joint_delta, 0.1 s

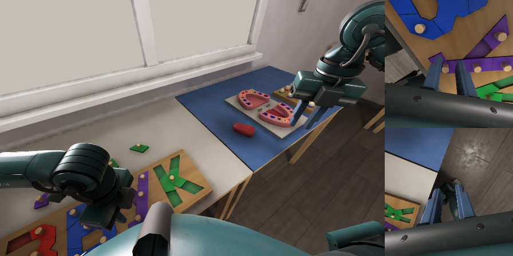R joints 86 79 -62 122 -78 111 77, 341 -346 237, 0 0 -100, -53 -85 0, 24. L joints 82 44 -95 140 -101 88 -11, 268 132 72, -1 1 -100, 95 -30 -1, 24. Torso joints 296. Base. Camera 111 -16 488, 71 -14 -69, -19 -98 0

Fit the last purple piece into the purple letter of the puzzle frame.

L494613520494510500615500 B500500500
